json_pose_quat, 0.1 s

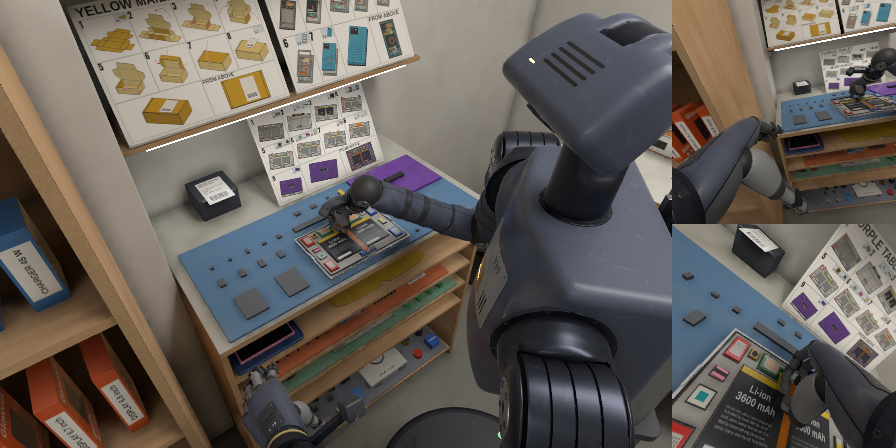R 447 -385 22, 2 0 -100, 72 -69 2, 0, tips 17 40 105, 20 51 106, 7 44 67, -10 40 59, -21 40 54. L 389 146 145, -3 -56 -83, -84 46 -28, 96, tips 15 12 123, 21 -106 124, 4 -106 125, -13 -107 122, -28 -104 102. Camera 219 468 817, 20 -73 -66, -97 -23 -4
{"right": {"position": [0.447, -0.385, 0.022], "rotation": [0.005, 0.920, 0.391, 0.008], "gripper": 0.000, "thumb": [0.017, 0.040, 0.105], "index": [0.020, 0.051, 0.106], "middle": [0.007, 0.044, 0.067], "ring": [-0.010, 0.040, 0.059], "little": [-0.021, 0.040, 0.054]}, "left": {"position": [0.389, 0.146, 0.145], "rotation": [0.154, 0.455, -0.841, 0.248], "gripper": 0.096, "thumb": [0.015, 0.012, 0.123], "index": [0.021, -0.106, 0.124], "middle": [0.004, -0.106, 0.125], "ring": [-0.013, -0.107, 0.122], "little": [-0.028, -0.104, 0.102]}}

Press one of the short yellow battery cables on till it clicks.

{"right": {"position": [0.445, -0.384, 0.009], "rotation": [-0.002, 0.920, 0.392, -0.001], "thumb": [0.018, 0.046, 0.103], "index": [0.020, 0.045, 0.104], "middle": [0.007, 0.044, 0.064], "ring": [-0.010, 0.041, 0.057], "little": [-0.021, 0.041, 0.052]}, "left": {"position": [0.391, 0.145, 0.145], "rotation": [0.155, 0.456, -0.841, 0.247]}}
